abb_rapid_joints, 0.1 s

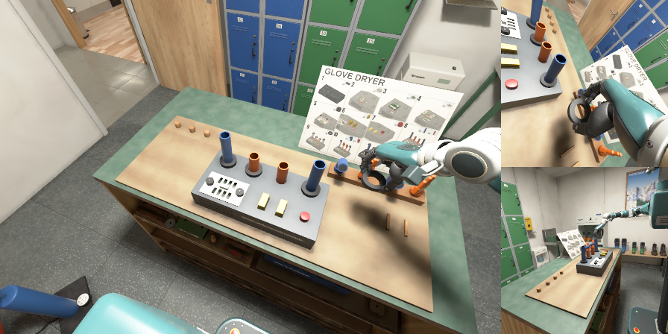R joints 83 58 -90 108 79 -48 8, 544 -128 202, 2 1 -100, 71 70 2, 47, tips 15 15 125, 24 76 126, 6 77 125, -10 40 58, -21 40 53. Torso joints 808. Base. Camera 122 25 663, 56 25 -79, 40 -92 0
MoveAbsJ [82.9,57.8,-90.0,108.1,79.0,-47.9,8.0], vmax, fine, tool0;
g_MoveTo 46.8;
Set_thumb [15.4,14.7,124.5];
Set_index [23.9,76.1,125.8];
Set_middle [6.5,76.8,125.3];
Set_ring [-9.7,40.0,58.1];
Set_little [-21.3,40.0,53.0];
Set_torso [808.2];
Set_base [0.0,0.0,0.0];

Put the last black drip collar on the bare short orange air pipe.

MoveAbsJ [86.2,53.3,-88.8,110.3,76.9,-51.2,15.9], vmax, fine, tool0;
g_MoveTo 31.8;
Set_thumb [16.3,30.0,122.5];
Set_index [22.9,68.0,124.8];
Set_middle [6.4,68.7,123.6];
Set_ring [-9.8,40.9,56.6];
Set_little [-21.2,40.7,52.3];
Set_torso [809.8];
Set_base [0.0,0.2,0.0];
